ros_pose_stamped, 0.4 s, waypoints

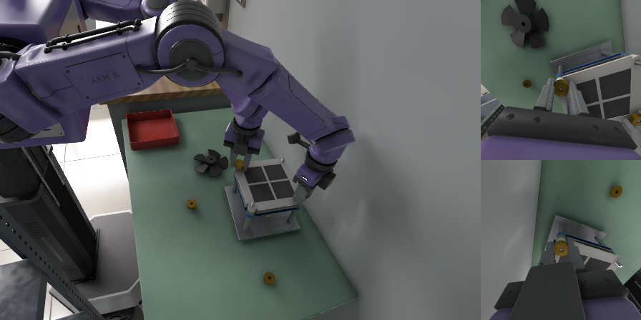R 626 -312 151, 0 0 -100, -87 -49 0, 27. L 491 -175 150, 0 1 -100, 86 -50 0, 27. Base. Camera 288 -655 696, 27 64 -71, 96 -27 13
right_pose: {position: {x: 0.6261, y: -0.3123, z: 0.1509}, orientation: {x: -0.864, y: 0.503, z: 0.000, w: 0.000}}
right_gripper: {position: 0.0269}
left_pose: {position: {x: 0.4906, y: -0.1747, z: 0.1497}, orientation: {x: -0.867, y: -0.498, z: -0.002, w: 0.002}}
left_gripper: {position: 0.0269}
base: {forward: 0.0000, left: 0.0000, turn_left: 0.000}

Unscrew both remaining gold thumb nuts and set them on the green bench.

right_pose: {position: {x: 0.6255, y: -0.3127, z: 0.1507}, orientation: {x: -1.000, y: 0.027, z: -0.001, w: 0.000}}
right_gripper: {position: 0.0000}
left_pose: {position: {x: 0.4910, y: -0.1749, z: 0.1495}, orientation: {x: -0.523, y: -0.852, z: -0.001, w: 0.003}}
left_gripper: {position: 0.0003}
base: {forward: -0.0001, left: 0.0000, turn_left: 0.000}
